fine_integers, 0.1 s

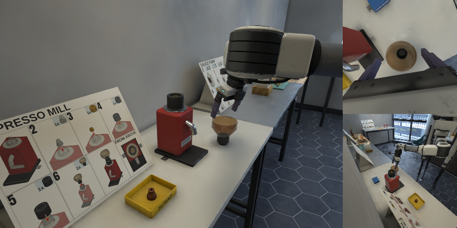R 696 -247 144, 27 -14 -95, -48 -88 -1, 110. Camera 524 583 471, 41 -83 -38, -90 -44 -1
69610,-24742,14406,29407,-7532,4604,10986

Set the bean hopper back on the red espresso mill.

69610,-24741,12306,29403,-7532,4590,10986
